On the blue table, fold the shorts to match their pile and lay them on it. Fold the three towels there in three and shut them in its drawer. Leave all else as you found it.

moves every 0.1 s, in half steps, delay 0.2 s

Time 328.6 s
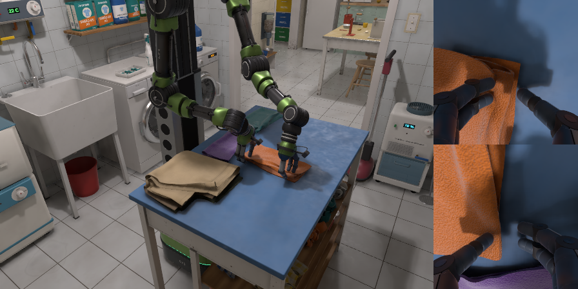C530 R528684542504600508436509424031t500475646i512524647m488523647e441618569 L567684512511599506437512423029t500523645i512477646m488477647e541602599

R501478502495500503500 L496478505493490505500
R501470502495500503500 L496470505493488505500
R501464502495500503500 L498464504494488502500i500499500m500500499
R501460502495500503500 L496462505495488503500m500499500
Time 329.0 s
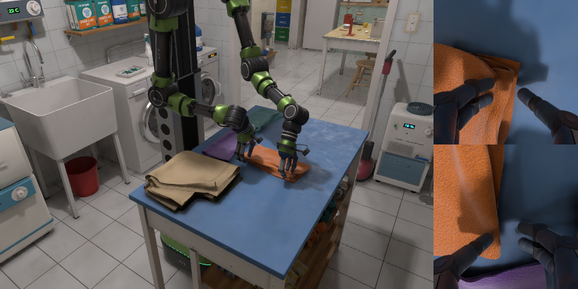C530 R527681542501600503436503424031t500475646i512524647m488523647e440618569 L566681512507600501441505420030t500524645i512477646m488477647e540605603

R503462500495500503500 L498462504495490503500
R504468502 L498468504497492502500
R503476500 L498474501
R501484502498500501500 L498484501
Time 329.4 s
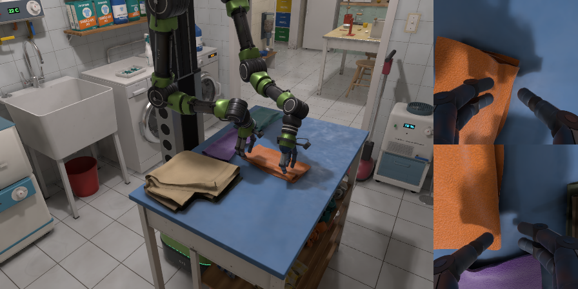C530 R527676541499600500435500424031t500475646i512524647m488523647e440618568 L566676512505600499446502416031t500524645i512476646m488477647e539607606

hold
hold
hold
hold
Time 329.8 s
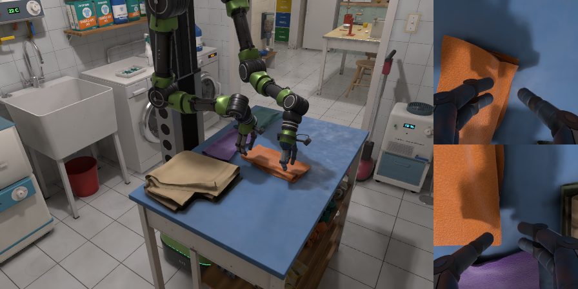C530 R528673541498600499436498424031t500475646i512524647m488523647e440618568 L566673512505600498447501415031t500524645i512476646m488476647e538607607

R500500503500496500500t500499500i500501500m500502500 L508494514498496501500t500501500m500499500
R501500502500494500500t500497500i500503500m500503500 L517488527498492501500t500502500i500499500m500498500
R504500502500490500500m500503500 L529482545500488503500
R508498501500486500500t500497500i500503500m500504500 L540478557501484502500t500502500i500498500m500498500
R511498502500482500500t500497500i500503500 L548474569502482503500i500498500
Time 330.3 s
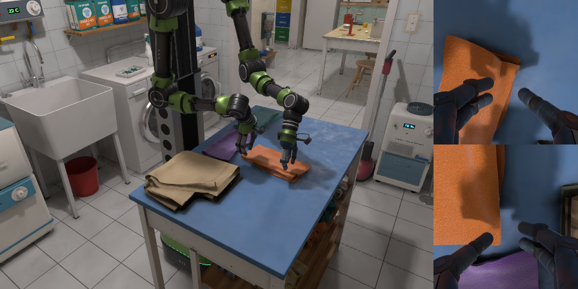C530 R528673541498600499437498422035t500473646i512526647m488525647e441618567 L567672514505600498449500414033t500526646i512476646m488475647e538609610

R514498500500480500500t500496500i500503500m500504500 L554474577502480503500t500502500i500497500m500498500
R517500500500480500500t500496500i500504500m500504500 L555474578502478503500
R520500501500478500500t500497500 L557474577502476503500t500503500i500498500m500498500
R524500500500478500500t500496500i500504500m500504500 L555478574502476503500t500502500m500498500
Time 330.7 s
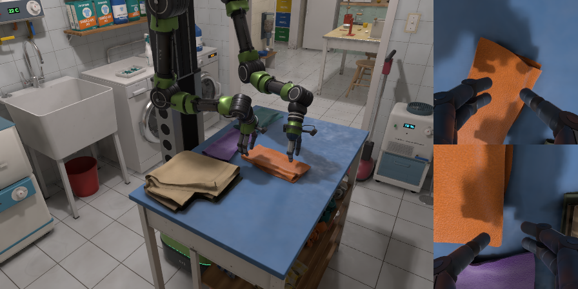C530 R530673541498600499444498417041t500470646i512529647m488529647e444619566 L574669523503600499457500410036t500527646i512474647m488474647e538611616

R526500499500478500500i500504500 L552480571502476503500t500502500i500498500m500497500
R529500499500476500500t500496500i500505500m500505500 L552484566501476502500i500498500m500498500
R533502499500472500500t500497500 L549486563501476502500t500502500i500497500m500498500
R542502497500468500500t500495500i500505500m500505500 L548488561500476500500t500502500
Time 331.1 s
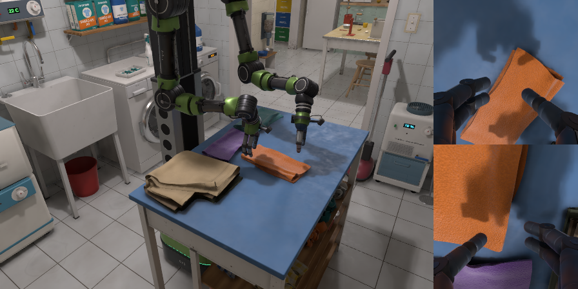C530 R534673541499600499456498410051t500465646i512533647m488533647e450619563 L584665537501600500471500404042t500530646i512471647m488471647e538614625

R551506496501466502500 L546490558500476500500t500503500i500497500m500498500
R563508495501466502500t500495500i500505500m500505500 L546492555502476499500i500498500m500498500
R567512494500466500500 L547492553502476499500t500503500i500498500m500497500
R570514495500466500500t500495500i500505500m500505500 L546492551502476499500t500502500
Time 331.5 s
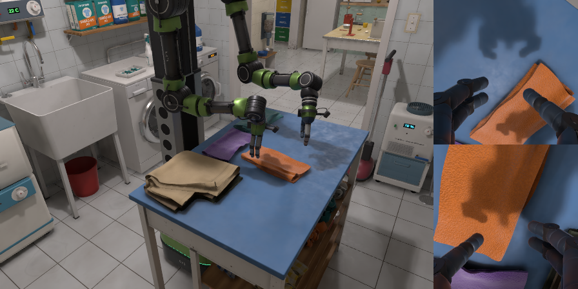C530 R540674540498600499470498405059t500461646i512538647m488538647e457620560 L591663546500600500483500401046t500532646i512469647m488469647e538615629

R565518496500466500500 L545492549500476500500t500502500i500498500m500497500
R558518496500466500500t500494500i500505500m500505500 L545492547500476500500i500498500
R551520496500468500500t500496500m500504500 L543494543500476500500t500503500i500497500m500497500
R538522498502468499500t500495500i500505500m500505500 L543496540499476498500
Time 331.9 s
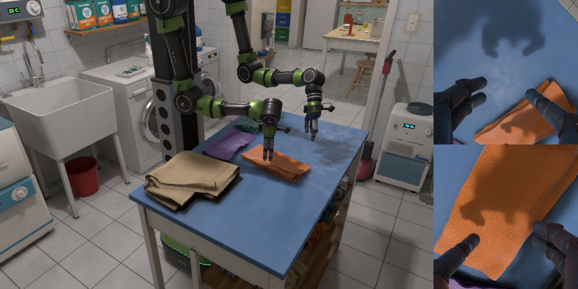C530 R551676539498600499490499401069t500456646i512543647m488543647e470619554 L599662554501600500497500400051t500535646i512467647m488467647e538616632

R524526500502472499500 L541496537499474498500t500504500i500496500m500497500
R512530499500480500500 L537498532497474495500
R502532499 L533498526495474493500i500497500m500497500
R500530500 L525498519495478493500
